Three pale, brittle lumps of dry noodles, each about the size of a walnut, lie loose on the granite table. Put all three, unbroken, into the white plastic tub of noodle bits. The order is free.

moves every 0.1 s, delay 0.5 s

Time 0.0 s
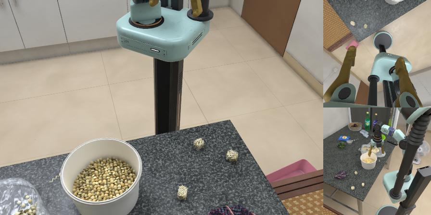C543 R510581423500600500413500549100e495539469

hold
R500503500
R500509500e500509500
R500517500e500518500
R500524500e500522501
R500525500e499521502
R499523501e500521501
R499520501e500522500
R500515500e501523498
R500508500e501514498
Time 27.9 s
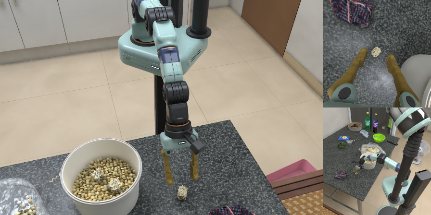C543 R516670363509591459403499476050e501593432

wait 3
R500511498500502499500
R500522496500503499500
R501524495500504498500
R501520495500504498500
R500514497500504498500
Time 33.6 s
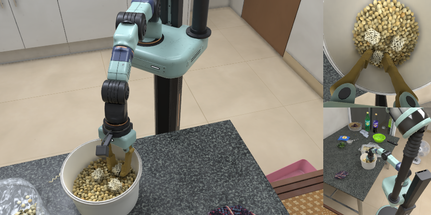C543 R474669371496598480415507552026e483596431

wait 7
R500500500500500500524
hold
hold
hold
hold
hold
R500497500
R500486500
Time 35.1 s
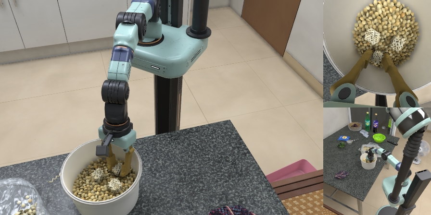C543 R474669371496598480415507552026e483596431

R500472500
R500458502
R500449505
R501447512
R502450517
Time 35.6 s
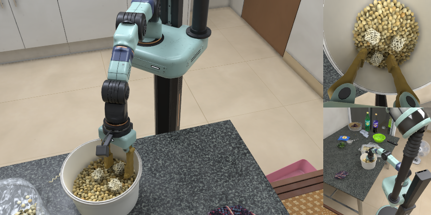C543 R474668371496598480415507552050e483596431

R503459519
R503471517
R501485510
hold
hold
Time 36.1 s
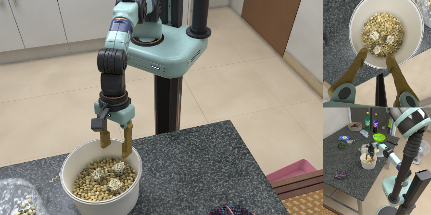C543 R474646373496598479415507552050e483584435

hold
hold
hold
hold
hold
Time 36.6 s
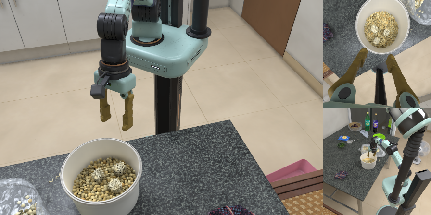C543 R475633379496598479415507552050e484574442

hold
hold
hold
hold
hold
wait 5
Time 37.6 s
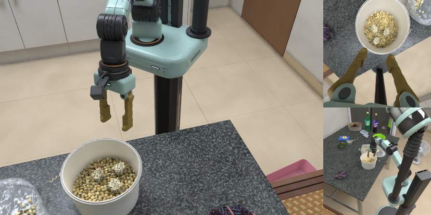C543 R475633379496598480415507552050e484574442

hold
hold
hold
hold
hold
